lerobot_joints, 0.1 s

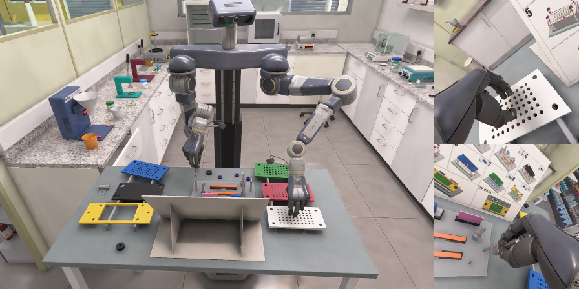R joints 27 -13 -61 137 -41 -100 33, 321 -137 159, 0 -1 -100, 93 -36 0, 0, tips 15 37 124, 24 52 125, 7 52 124, -10 42 56, -22 42 51. L joints 52 92 -131 101 25 -35 94, 507 250 76, 5 0 -100, -100 3 -5, 24, tips 15 -27 124, 23 -66 126, 6 -67 125, -10 -40 66, -21 -39 59. Torso joints 691. Base. Camera 1283 -4 854, -85 -4 -52, -3 100 -2
{"right_j1.pos": 27.3, "right_j2.pos": -13.4, "right_j3.pos": -60.5, "right_j4.pos": 136.9, "right_j5.pos": -40.7, "right_j6.pos": -99.6, "right_j7.pos": 33.0, "right_grip.pos": 0, "right_thumb_x.pos": 15.1, "right_thumb_y.pos": 36.8, "right_thumb_z.pos": 123.7, "right_index_x.pos": 23.7, "right_index_y.pos": 52.2, "right_index_z.pos": 124.9, "right_middle_x.pos": 6.6, "right_middle_y.pos": 52.4, "right_middle_z.pos": 124.4, "right_ring_x.pos": -10.0, "right_ring_y.pos": 42.5, "right_ring_z.pos": 55.9, "right_little_x.pos": -21.7, "right_little_y.pos": 41.8, "right_little_z.pos": 51.1, "left_j1.pos": 52.5, "left_j2.pos": 91.6, "left_j3.pos": -131.2, "left_j4.pos": 100.8, "left_j5.pos": 25.1, "left_j6.pos": -35.0, "left_j7.pos": 93.6, "left_grip.pos": 25, "left_thumb_x.pos": 15.0, "left_thumb_y.pos": -27.1, "left_thumb_z.pos": 124.3, "left_index_x.pos": 23.5, "left_index_y.pos": -66.3, "left_index_z.pos": 125.7, "left_middle_x.pos": 6.5, "left_middle_y.pos": -66.6, "left_middle_z.pos": 125.2, "left_ring_x.pos": -9.9, "left_ring_y.pos": -40.3, "left_ring_z.pos": 66.1, "left_little_x.pos": -21.1, "left_little_y.pos": -39.1, "left_little_z.pos": 59.4, "t1.pos": 690.6, "forward.pos": 0.0, "left.pos": 0.0, "turn_left.pos": 0.0}

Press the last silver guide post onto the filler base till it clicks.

{"right_j1.pos": 20.6, "right_j2.pos": -25.1, "right_j3.pos": -55.9, "right_j4.pos": 133.0, "right_j5.pos": -46.8, "right_j6.pos": -87.4, "right_j7.pos": 36.9, "right_grip.pos": 0, "right_thumb_x.pos": 16.1, "right_thumb_y.pos": 47.4, "right_thumb_z.pos": 120.4, "right_index_x.pos": 22.0, "right_index_y.pos": 46.0, "right_index_z.pos": 122.4, "right_middle_x.pos": 6.0, "right_middle_y.pos": 46.5, "right_middle_z.pos": 121.4, "right_ring_x.pos": -10.6, "right_ring_y.pos": 42.1, "right_ring_z.pos": 56.4, "right_little_x.pos": -21.3, "right_little_y.pos": 41.5, "right_little_z.pos": 51.4, "left_j1.pos": 52.4, "left_j2.pos": 91.7, "left_j3.pos": -131.2, "left_j4.pos": 100.8, "left_j5.pos": 25.1, "left_j6.pos": -35.0, "left_j7.pos": 93.6, "left_grip.pos": 25, "left_thumb_x.pos": 14.9, "left_thumb_y.pos": -26.7, "left_thumb_z.pos": 124.3, "left_index_x.pos": 23.4, "left_index_y.pos": -66.8, "left_index_z.pos": 125.3, "left_middle_x.pos": 6.8, "left_middle_y.pos": -67.4, "left_middle_z.pos": 125.2, "left_ring_x.pos": -10.0, "left_ring_y.pos": -40.4, "left_ring_z.pos": 66.2, "left_little_x.pos": -21.6, "left_little_y.pos": -39.0, "left_little_z.pos": 59.5, "t1.pos": 690.4, "forward.pos": 0.0, "left.pos": 0.0, "turn_left.pos": 0.0}
